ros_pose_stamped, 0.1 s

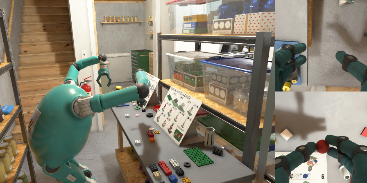R 515 -109 155, -1 0 -100, 15 99 0, 15, tips 0 -16 145, 12 15 147, -12 17 147. L 387 288 243, -1 0 -100, -98 20 1, 48, tips 0 33 145, 12 -32 147, -12 -32 147. Base. Camera -228 -1405 683, 47 84 -27, 87 -49 -3
right_pose: {position: {x: 0.5148, y: -0.1086, z: 0.1546}, orientation: {x: -0.074, y: -0.997, z: -0.001, w: 0.005}}
right_gripper: {position: 0.0151}
right_thumb: {thumb_x: 0.0000, thumb_y: -0.0162, thumb_z: 0.1453}
right_index: {index_x: 0.0115, index_y: 0.0149, index_z: 0.1468}
right_middle: {middle_x: -0.0115, middle_y: 0.0172, middle_z: 0.1466}
left_pose: {position: {x: 0.3871, y: 0.2884, z: 0.2434}, orientation: {x: 0.633, y: -0.774, z: -0.003, w: 0.004}}
left_gripper: {position: 0.0483}
left_thumb: {thumb_x: 0.0000, thumb_y: 0.0330, thumb_z: 0.1451}
left_index: {index_x: 0.0115, index_y: -0.0322, index_z: 0.1468}
left_middle: {middle_x: -0.0115, middle_y: -0.0325, middle_z: 0.1466}
base: {forward: 0.0000, left: 0.0000, turn_left: 0.000}

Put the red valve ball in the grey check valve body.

right_pose: {position: {x: 0.5224, y: -0.0557, z: 0.1636}, orientation: {x: -0.073, y: -0.997, z: -0.003, w: 0.003}}
right_gripper: {position: 0.0006}
right_thumb: {thumb_x: 0.0000, thumb_y: -0.0073, thumb_z: 0.1420}
right_index: {index_x: 0.0115, index_y: 0.0072, index_z: 0.1440}
right_middle: {middle_x: -0.0115, middle_y: 0.0111, middle_z: 0.1447}
left_pose: {position: {x: 0.3869, y: 0.2886, z: 0.2436}, orientation: {x: 0.633, y: -0.774, z: -0.002, w: 0.004}}
left_gripper: {position: 0.0490}
left_thumb: {thumb_x: 0.0000, thumb_y: 0.0333, thumb_z: 0.1456}
left_index: {index_x: 0.0115, index_y: -0.0323, index_z: 0.1468}
left_middle: {middle_x: -0.0115, middle_y: -0.0334, middle_z: 0.1465}
base: {forward: 0.0000, left: 0.0001, turn_left: 0.000}
